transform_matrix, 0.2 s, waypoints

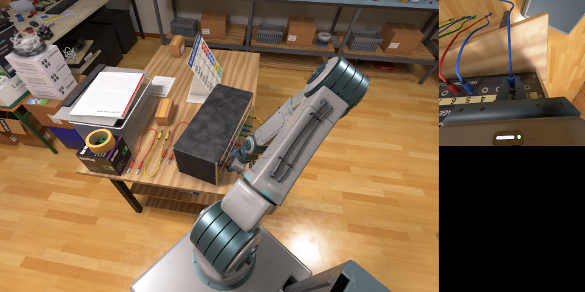R 306 -296 811, 36 15 -92, -39 92 0, 13. Base. Head -44 52. Camera -25 96 1615, 44 -43 -79, -70 -72 0
matrix: -0.846 -0.391 0.362 0.306 -0.361 0.920 0.152 -0.296 -0.393 -0.002 -0.920 0.811; gripper: 0.013
base: 0.000 0.000 0.000
head: -0.771 0.905

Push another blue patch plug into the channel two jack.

matrix: -0.838 -0.397 0.376 0.319 -0.365 0.918 0.156 -0.289 -0.407 -0.006 -0.913 0.811; gripper: 0.000
